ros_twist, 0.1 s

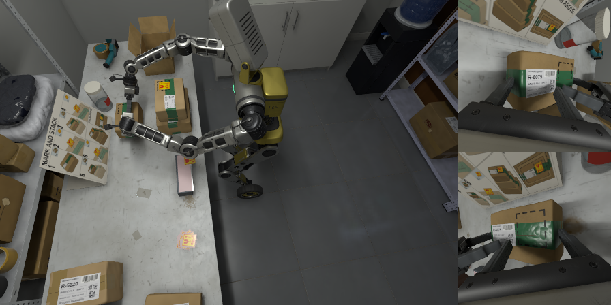R 662 -95 126, 27 48 -83, 21 -88 -43, 94. L 654 25 127, 32 -56 -77, -14 -83 54, 81. Base. Camera 222 758 1138, -7 -47 -88, -100 8 3

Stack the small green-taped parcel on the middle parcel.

right_twist: {linear: {x: -0.017, y: -0.007, z: 0.227}, angular: {x: 0.00, y: 0.00, z: 0.00}}
right_gripper: {position: 0.092}
left_twist: {linear: {x: -0.021, y: -0.008, z: 0.230}, angular: {x: 0.00, y: 0.00, z: 0.00}}
left_gripper: {position: 0.078}
cmd_vel: {linear: {x: 0.000, y: 0.000}, angular: {z: 0.00}}
